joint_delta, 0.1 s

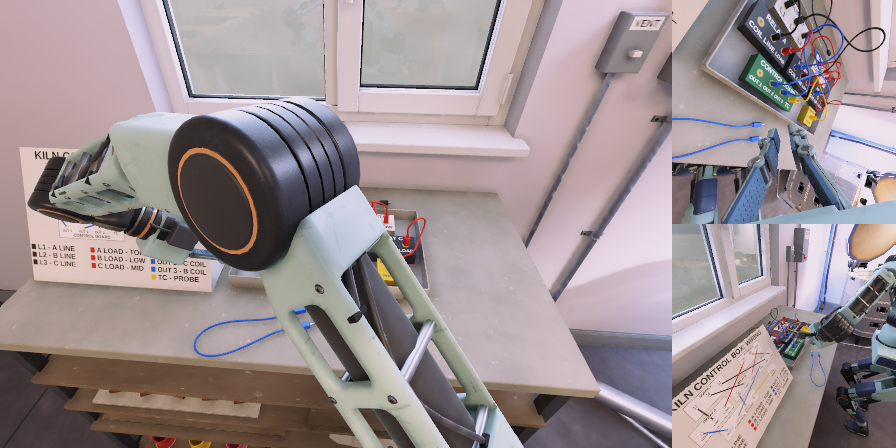R joints -51 39 14 78 -45 95 24, 421 325 164, 36 -62 -69, 61 -41 68, 17. Torso joints 241. Base. Camera 5 142 588, 77 6 -63, 8 -100 0

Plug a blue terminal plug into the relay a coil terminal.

R515510523510496510365500 B500500500
